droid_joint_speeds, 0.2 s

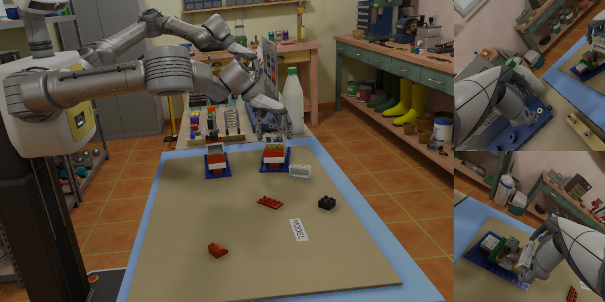R joints 92 38 -95 98 56 -72 102, 736 -47 104, 0 0 -100, 98 -22 0, 51, tips 11 4 134, 16 97 135, 7 47 73, -11 44 66. L joints 97 77 -92 115 74 -52 55, 684 273 228, 0 0 -100, -98 21 0, 44, tips 14 -21 134, 26 -81 135, 7 -81 135, -11 -44 71. Torso joints 677. Base. Camera 575 -1170 520, 0 93 -37, 99 -4 -9

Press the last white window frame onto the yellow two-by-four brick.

[0.11, 0.15, 0.05, -0.02, 0.18, -0.07, -0.07, 0.51, 0.000, 0.000, 0.000, 0.000, 0.000, 0.000, 0.000, 0.000, 0.028, -0.004, -0.003, 0.016, 0.00, -0.01, 0.00, -0.01, 0.01, -0.01, 0.00, 0.58, 0.000, 0.000, 0.000, 0.000, 0.000, 0.000, 0.000, 0.000, 0.000, 0.000, 0.000, 0.000, -0.002, 0.000, 0.000, 0.00]
